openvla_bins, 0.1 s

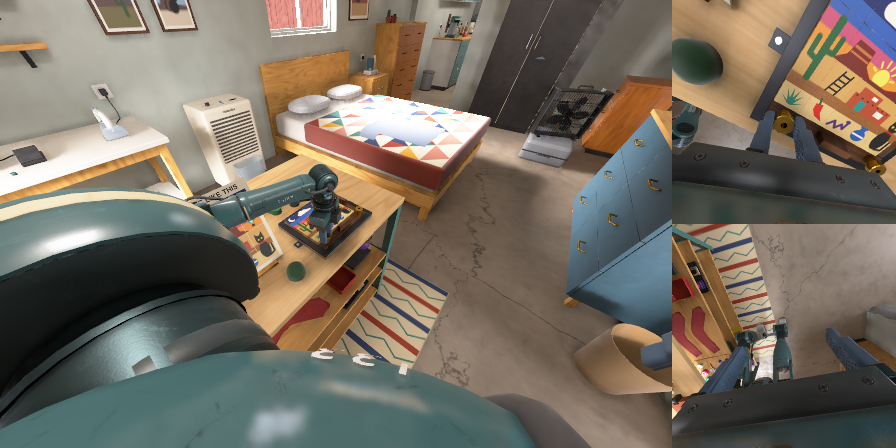R 374 161 200, 0 72 69, 77 44 -46, 110. L -31 37 709, 1 72 69, 37 -65 67, 28. Base. Head 39 44. Camera 574, 0 -72 -69

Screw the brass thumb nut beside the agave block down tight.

128 128 128 128 128 128 255 128 128 128 128 160 159 0 128 128 128 128 128
